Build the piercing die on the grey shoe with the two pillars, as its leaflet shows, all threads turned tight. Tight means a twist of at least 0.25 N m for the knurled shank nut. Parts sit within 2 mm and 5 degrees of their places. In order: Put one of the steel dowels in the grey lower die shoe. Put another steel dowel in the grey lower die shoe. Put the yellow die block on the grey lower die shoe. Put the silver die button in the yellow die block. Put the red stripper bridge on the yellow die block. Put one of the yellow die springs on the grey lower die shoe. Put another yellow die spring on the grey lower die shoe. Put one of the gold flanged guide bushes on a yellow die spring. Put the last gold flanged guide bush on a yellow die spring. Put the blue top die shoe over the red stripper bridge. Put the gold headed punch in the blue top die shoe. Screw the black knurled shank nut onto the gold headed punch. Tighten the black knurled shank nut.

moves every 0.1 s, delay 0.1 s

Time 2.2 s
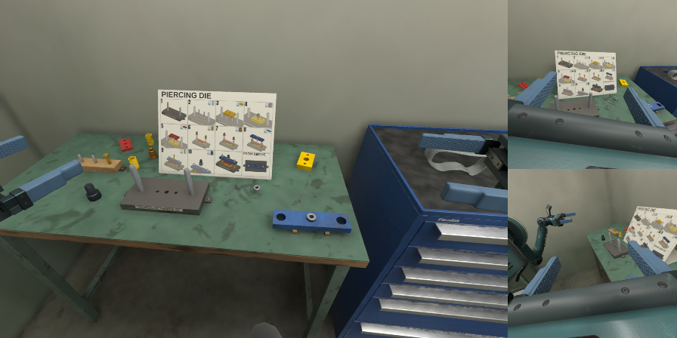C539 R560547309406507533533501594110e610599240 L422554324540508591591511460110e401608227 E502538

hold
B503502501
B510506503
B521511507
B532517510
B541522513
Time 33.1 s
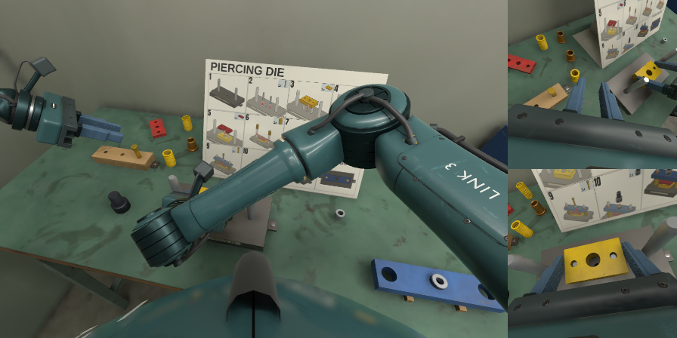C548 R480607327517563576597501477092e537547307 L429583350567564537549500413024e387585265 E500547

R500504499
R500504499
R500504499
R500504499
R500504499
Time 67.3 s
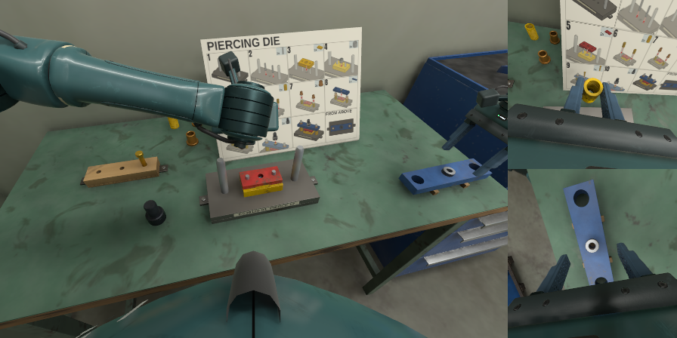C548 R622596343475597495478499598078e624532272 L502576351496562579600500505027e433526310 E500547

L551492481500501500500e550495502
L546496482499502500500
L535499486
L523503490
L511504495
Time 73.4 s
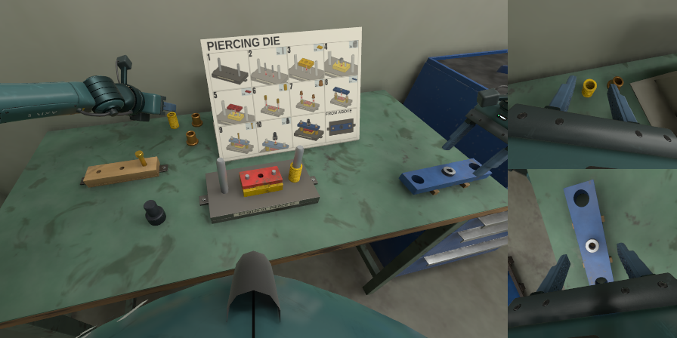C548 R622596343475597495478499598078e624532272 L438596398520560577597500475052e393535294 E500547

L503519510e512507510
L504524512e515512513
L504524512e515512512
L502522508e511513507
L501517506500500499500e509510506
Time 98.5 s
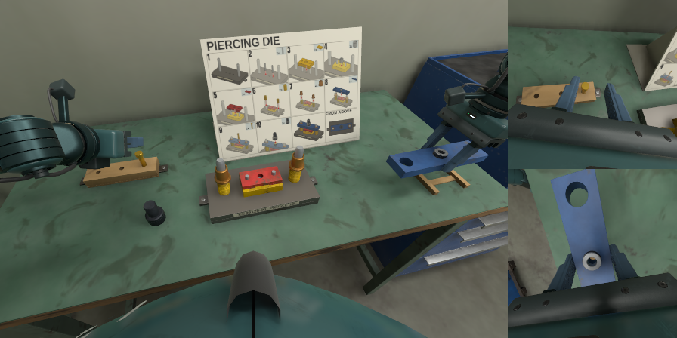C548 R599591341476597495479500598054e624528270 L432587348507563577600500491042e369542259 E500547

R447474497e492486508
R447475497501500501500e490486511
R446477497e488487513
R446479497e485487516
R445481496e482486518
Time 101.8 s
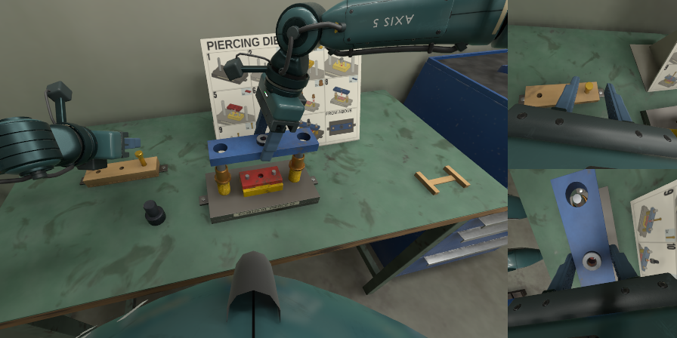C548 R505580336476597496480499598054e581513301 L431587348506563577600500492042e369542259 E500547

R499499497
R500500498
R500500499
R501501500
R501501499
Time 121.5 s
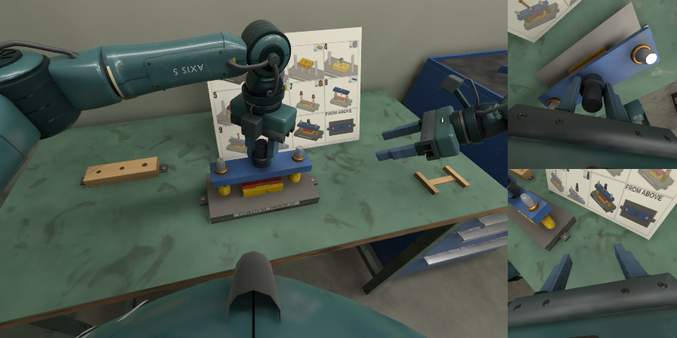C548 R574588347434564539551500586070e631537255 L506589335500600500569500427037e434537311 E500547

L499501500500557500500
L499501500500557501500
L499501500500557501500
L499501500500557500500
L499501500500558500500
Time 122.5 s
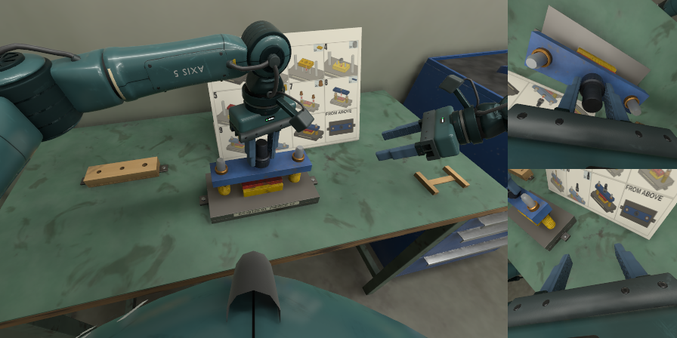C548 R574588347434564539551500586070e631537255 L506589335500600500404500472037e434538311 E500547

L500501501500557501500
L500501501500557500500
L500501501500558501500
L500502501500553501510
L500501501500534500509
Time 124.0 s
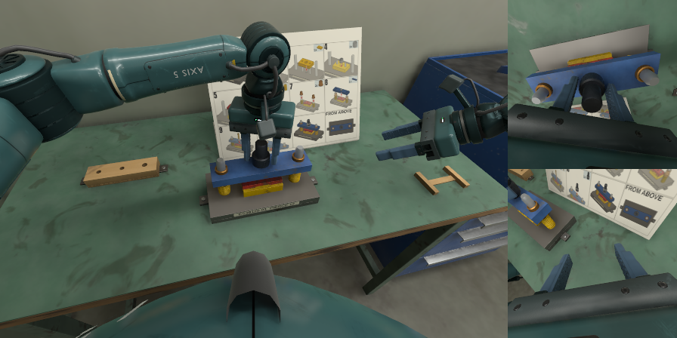C548 R574588347434564539551500586070e631537255 L505589335499600500400499500046e434538311 E500547

L500500500500443500500
L500500500500442500500
L500500500500442500500
L500500500500442500500
L500500500500442500500
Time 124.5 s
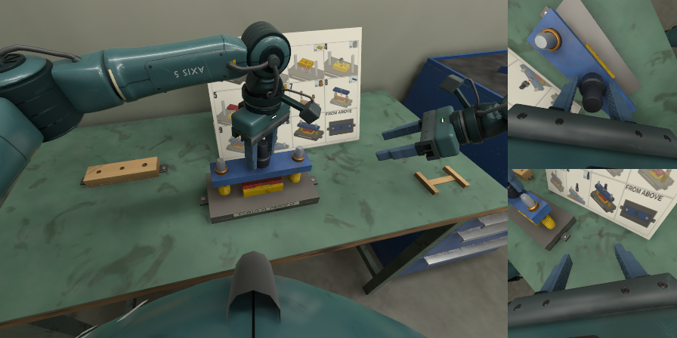C548 R574588347434564539551500586070e631537255 L505589335499600499449499414046e434538311 E500547

L501500500500442500500
L501500500501442500500
L500500500501442500500
L499500500500442500500
L500500500500442500500
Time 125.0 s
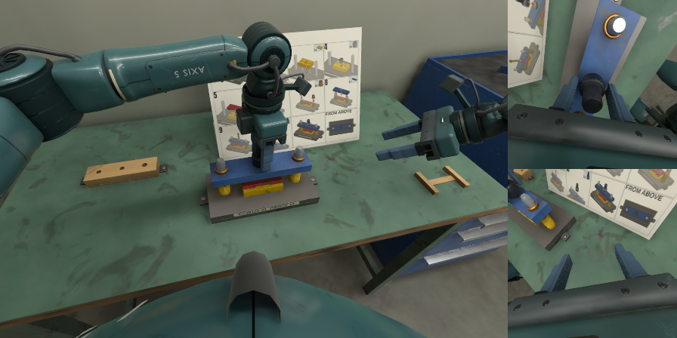C548 R574588347434564539551500586070e631537255 L505589335499600500549500413046e434538311 E500547

L500500500500441500500e500497500
L500500500500442500500
L500500500500442500500
L500500500501442500500
L500500500501442500500
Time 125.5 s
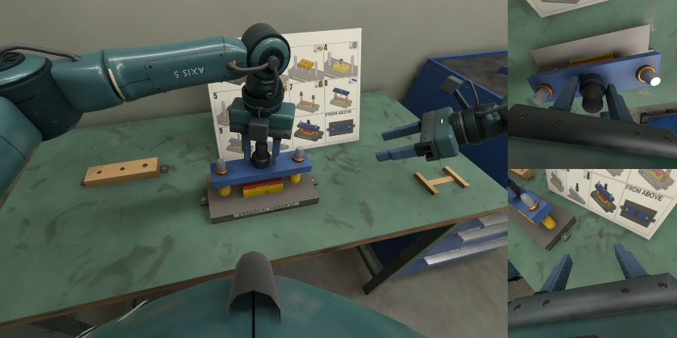C548 R574588347434564539551500586070e631538255 L506590335499600500600501498046e434538311 E500547

L500500500500441500500
L500500500500442500500
L500500500500442500500
L500500500500442500500
L500500500500445500500
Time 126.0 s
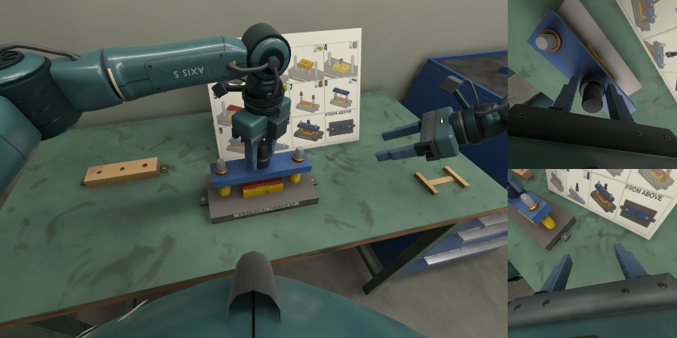C548 R574588347434564539551500586070e631538255 L505589335499600500551501586046e434538311 E500547

L500500500500465500500
hold
hold
L500500500500500500480
hold
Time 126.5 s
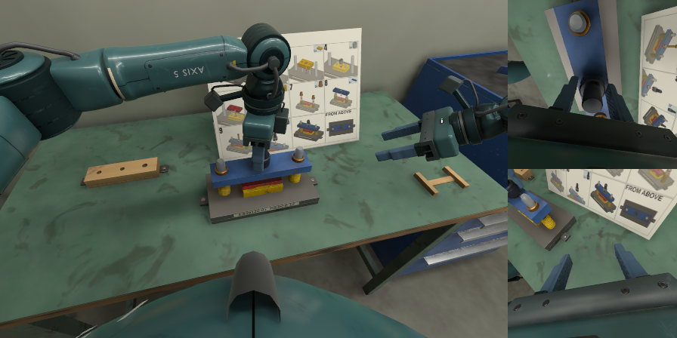C548 R574588347434564539551500586070e631538255 L505589335499600500522500598040e434537311 E500547

hold
hold
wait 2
L500500500500524500500
L500500500500547500500
L500500500500557500500
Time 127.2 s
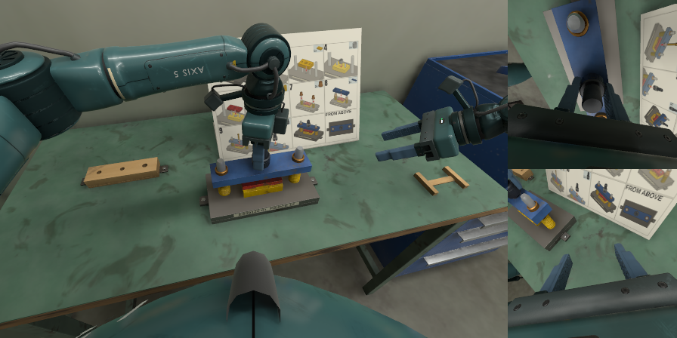C548 R574588347434564539551500586070e631538255 L505589335499600500543501590037e434538311 E500547

L500500500500558500500
L500500500500559500500
L500500500500559500500
L500500500500557500500
L500500500500557500500
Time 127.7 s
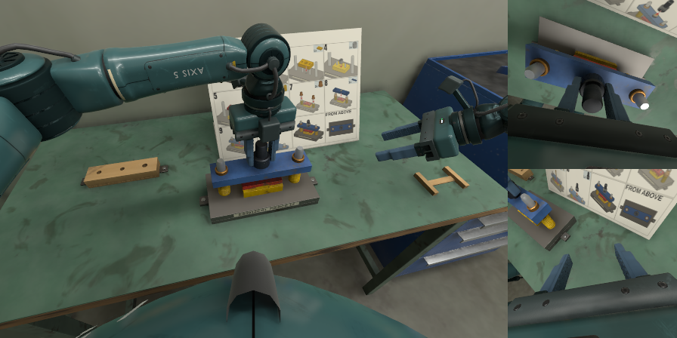C548 R574588347434564539551500586070e631538255 L506590335500600500600500508037e434538311 E500547

L500500500500558500500
L500500500500559500500
L500500500500558500500
L500500500500558501500
L500500500500558501500
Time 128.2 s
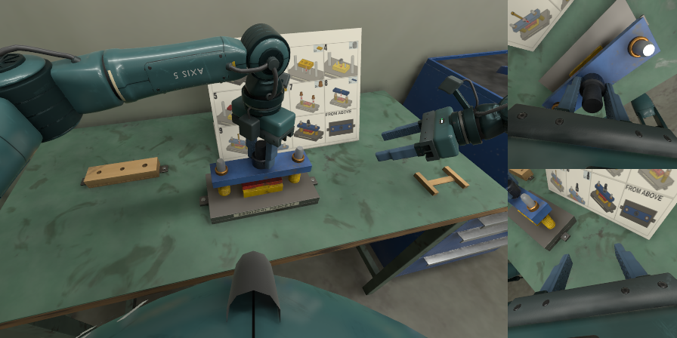C548 R574588347434564539551500586070e631538255 L506590335500600500558500418037e434538311 E500547

L500500500500558500500
L500500500500558500500
L500500500500558500500
L500500500500558500500
L500500500500558500500
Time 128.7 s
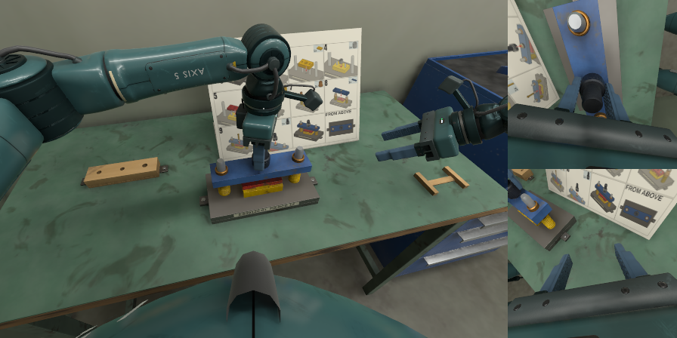C548 R574588347434564539551500586070e631538255 L506590335499600500458500409037e434539311 E500547

L500500500500558500500
L500500500500558500500
L500500500500558501500
L500500500500559501500
L500500501500558500500
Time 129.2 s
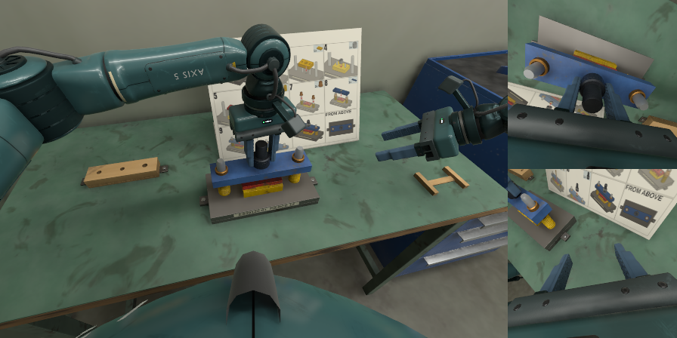C548 R574588347434564539551500586070e631538255 L506590335500600500400500491037e434539311 E500547

L500500501500558501500
L500500500500558501500
L500500500500554501510
L500500500500535501509
L500500500500514500500
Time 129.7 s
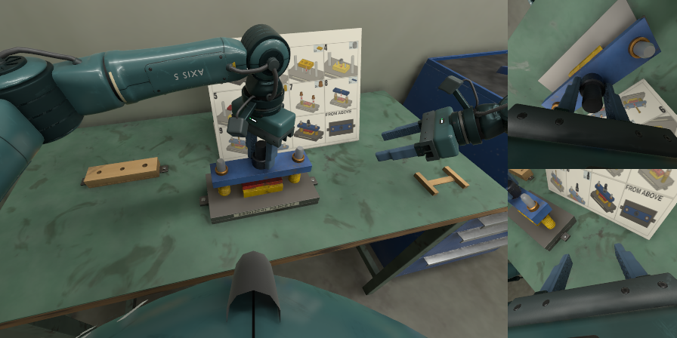C548 R574588347434564539551500586070e631538255 L506590335500600500432500574040e434539311 E500547

hold
hold
hold
hold
L500500500500477500500
L500500500500454500500
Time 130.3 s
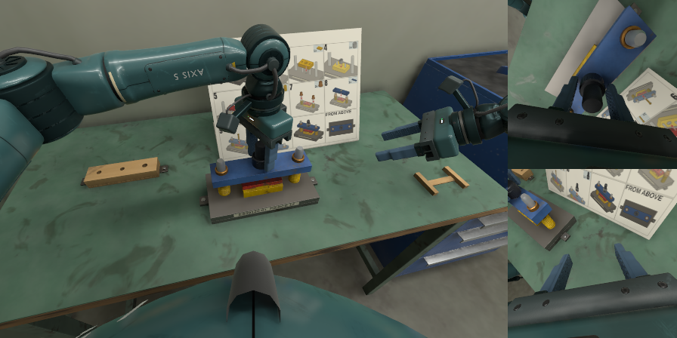C548 R574588347434564539551500586070e631538255 L506590335500600500440500580046e434539311 E500547

L500500500500443500500
L500500500500442500500
L500500500500441500500
L500500500500442500500
L500500500500442500500
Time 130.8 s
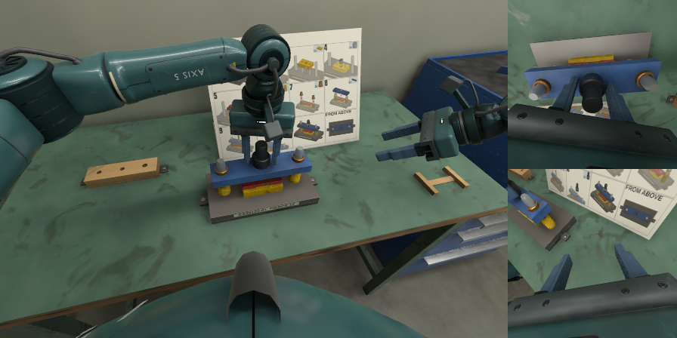C548 R574588347434564539551500586070e631538255 L506590335499600500400499490046e434539311 E500547

L500500500500442500500
L500500500500442500500
L500500500500442500500
L500500500500442500500
L500500500500441500500
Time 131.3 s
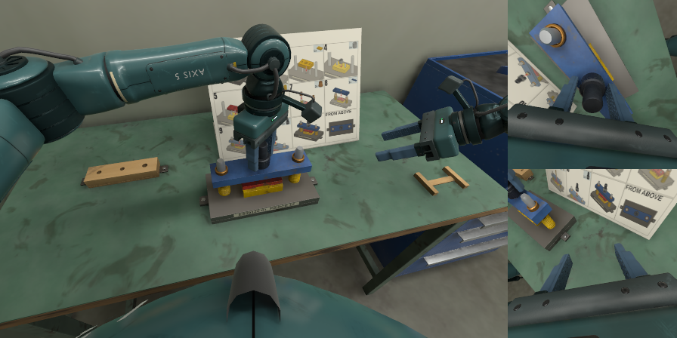C548 R574588347434564539551500586070e631538255 L506590335499600500458499409046e434539311 E500547

L500500500500441500500
L500500500501442500500
L500500500501443500500e500497500
L500500500500443500500
L500500500500442500500
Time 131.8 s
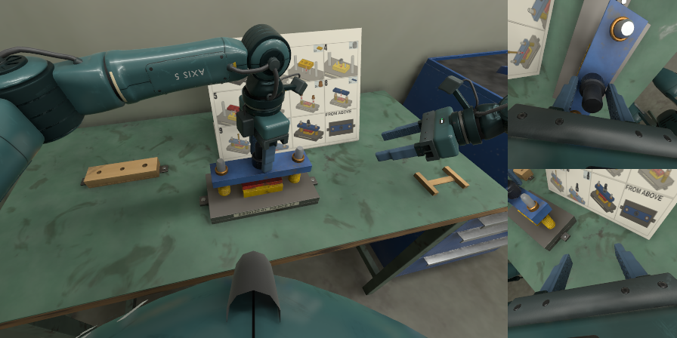C548 R574588347434564539551500586070e631538255 L506590335499600500549500413046e434538311 E500547

L500500501500442500500
L500500500501442500500
L500500500501441500500
L500499500500442500500
L500500500500442500500
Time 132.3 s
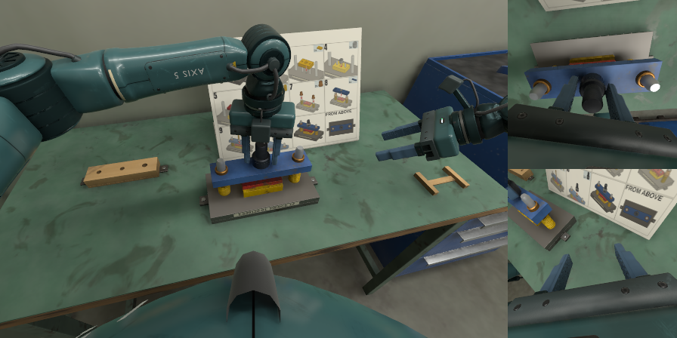C548 R574588347434564539551500586070e631537255 L505590335499600500600501499046e434538311 E500547

L500500500500443500500
L500500500500442500500
L500500500500442500500
L500500500500446500500
L500500500500465500500
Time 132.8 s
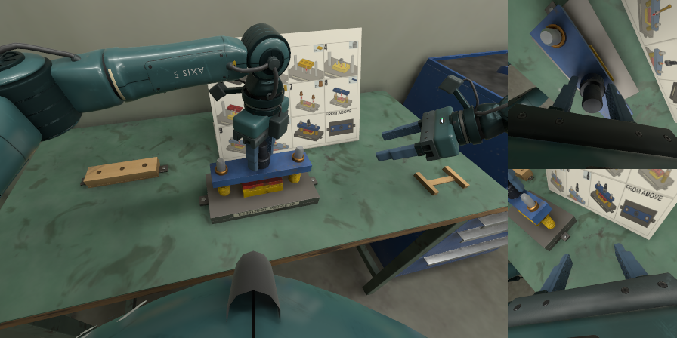C548 R574588347434564539551500586070e631537255 L505590335499600500542501591046e434538311 E500547

L500500500500486500500
hold
L500500500500500500480
hold
hold
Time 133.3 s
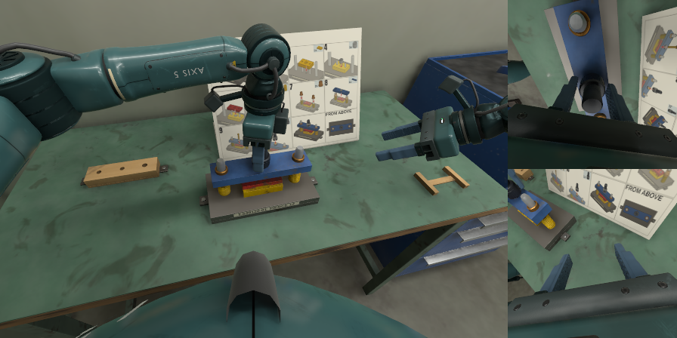C548 R574588347434564539551500586070e631537255 L505590335499600500522501598044e434538311 E500547

hold
hold
hold
L500500500500524500500
L500500500500547500500
L500500500500558500500
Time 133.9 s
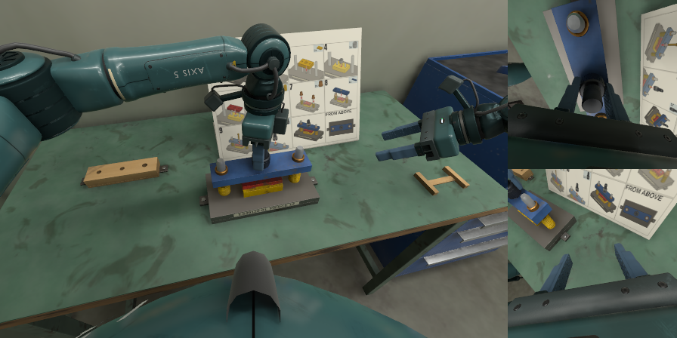C548 R574588347434564539551500586070e631537255 L505590335499600500543501590037e434538311 E500547

L500500500500557500500
L500500500500558500500
L500500500500558500500
L500500500500558500500
L500500500500558500500
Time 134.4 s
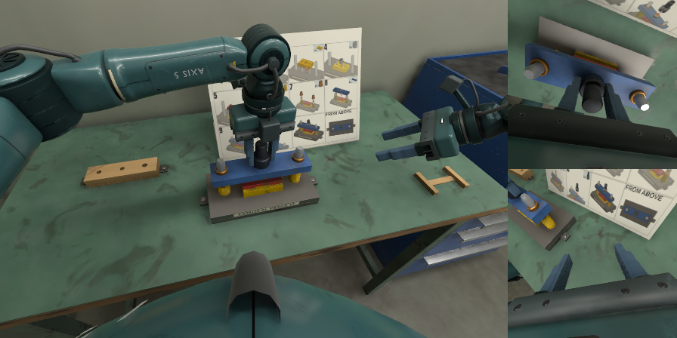C548 R574588347434564539551500586070e631537255 L506590335499600500600501509037e434538311 E500547

L500500500500558500500
L500500500500558500500
L500500500500558500500
L500500500500558500500
L500500500500559500500
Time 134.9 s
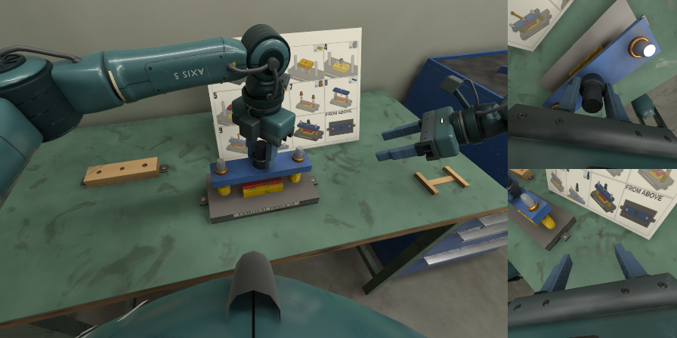C548 R574588347434564539551500586070e631537255 L506590335500600500558500419037e434539311 E500547

L500500500500559501500
L500500500500558501500
L500500500500558500500
L500500500500557500500
L500500500500558500500
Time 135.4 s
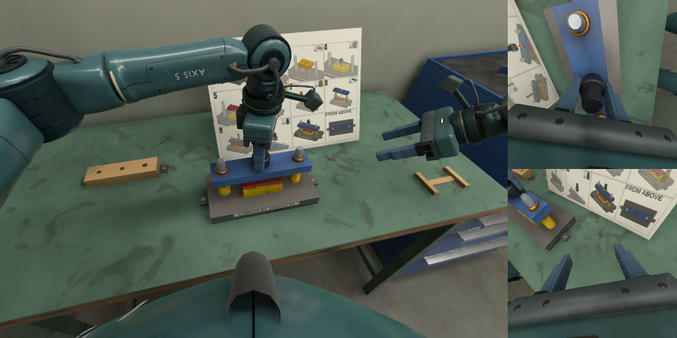C548 R574588347434564539551500586070e631537255 L506590335499600500458500409037e434539311 E500547

L500500500500558500500
L500500501500559500500
L500500501500559500500
L500500501500558501500
L500500501500558501500
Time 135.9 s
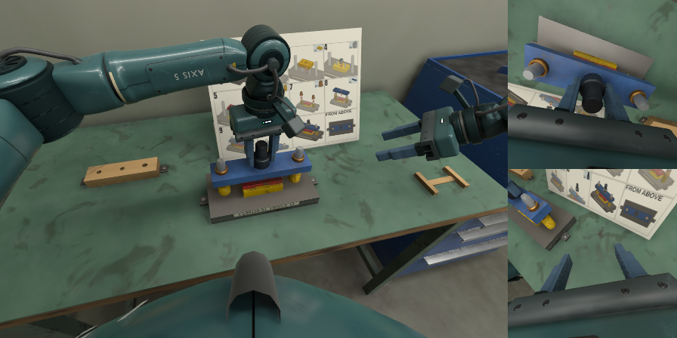C548 R574588347434564539551500586070e631538255 L506590335500600500400500491037e434539311 E500547

L500500501500558500500
L500500500500558500500
L500500500500555500510
L500500500500536500509
hold
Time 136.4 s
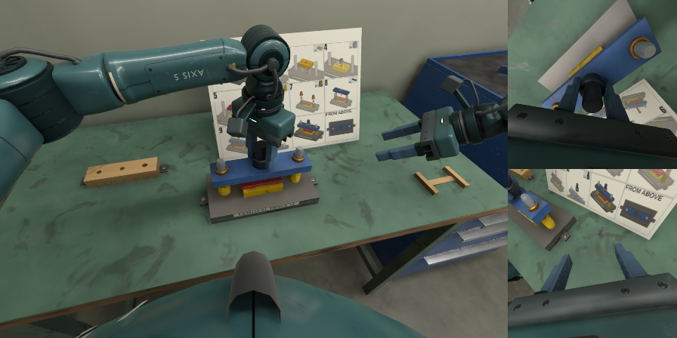C548 R574588347434564539551500586070e631537255 L506590335500600500438500579043e434539311 E500547

L500500500500502501500
hold
hold
hold
L500500500500477500500
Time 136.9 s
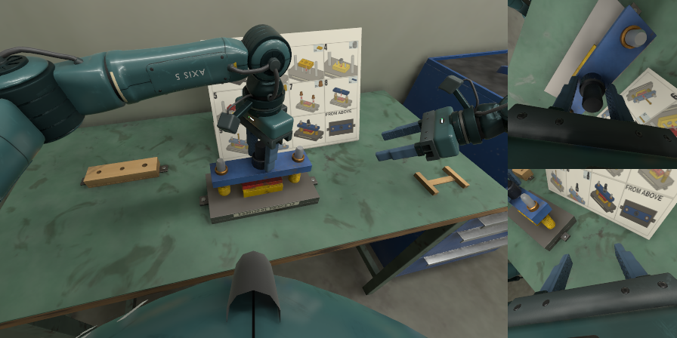C548 R574588347434564539551500586070e631537255 L506590335499600500442499582046e435539311 E500547

L500500500500453500500
L500500500500443499500
L500500500500442499500
L500500500500442500500
L500500500500442500500
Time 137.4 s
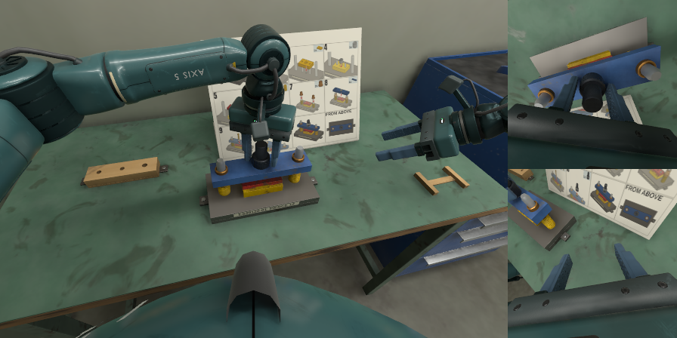C548 R574588347434564539551500586070e631537255 L506590335500600500401500511046e434539311 E500547

L500500500500443500500
L500500500500442500500
L500500500500441500500
L500500500500442500500
L500500500500443500500
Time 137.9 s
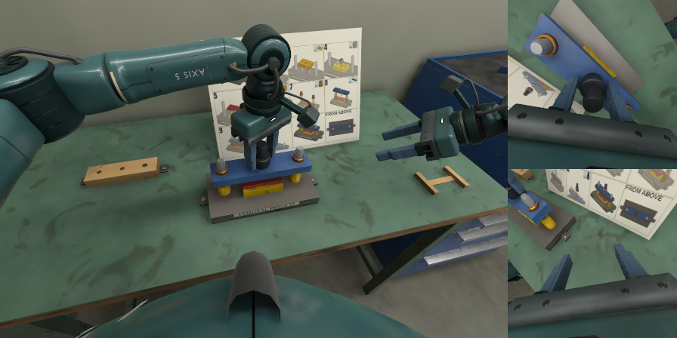C548 R574588347434564539551500586070e631537255 L506590335499600499433499426046e434539311 E500547

L500500500500442500500
L500500500500442500500
L500500500500442500500
L500500500500442500500e500497500
L500500500500442500500
